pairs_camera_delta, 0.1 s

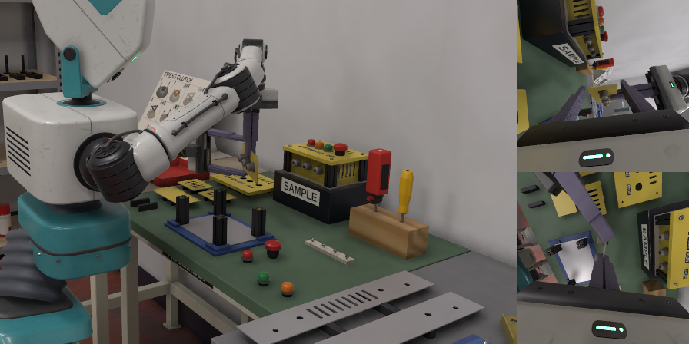R -22 -50 1700, -3 96 27, 97 -4 26, 2. L -41 -43 1764, 86 16 -48, 3 -96 -27, 84. Base. Camera 598, 3 -96 -27

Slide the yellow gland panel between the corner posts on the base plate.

R: position x=-4 y=+1 z=-4 rotation rx=+0.0 ry=-0.2 rz=-0.1 grip=-2 | L: position x=-6 y=+0 z=+3 rotation rx=+0.0 ry=-0.3 rz=+0.3 | base forward=+0 left=+0 turn_left=+0.0
